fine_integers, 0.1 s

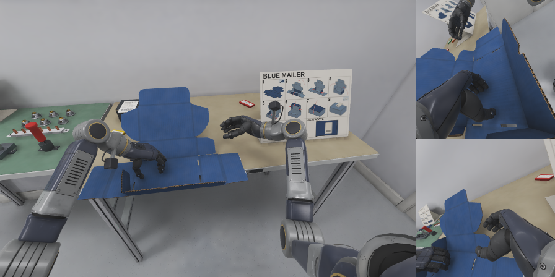R 614 -221 973, 15 92 -36, 98 -17 -3, 50, tips 15 14 124, 21 79 126, 4 79 125, -13 80 121, -27 82 109. L 565 69 877, 1 0 -100, -22 98 0, 50, tips 15 -14 125, 21 -79 125, 4 -79 125, -13 -80 122, -27 -82 109. Base. Camera 115 -23 1361, 76 -20 -62, -26 -97 0
61370,-22137,97347,-16304,-13448,-10902,5002,1539,1412,12428,2093,7929,12551,398,7897,12512,-1253,8018,12104,-2744,8173,10898,56458,6887,87737,-3459,31159,64,4988,1468,-1375,12462,2124,-7854,12511,403,-7873,12498,-1251,-7985,12181,-2743,-8176,10948,0,0,0

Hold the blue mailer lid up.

64277,-22531,96031,-16464,-10229,-11875,5030,1524,1409,12431,2097,7914,12550,396,7901,12508,-1250,8034,12106,-2747,8175,10899,56488,6977,87005,-3507,31197,205,5054,1468,-1475,12362,2133,-7894,12541,401,-7896,12522,-1251,-7986,12201,-2738,-8173,10863,2,-5,-1
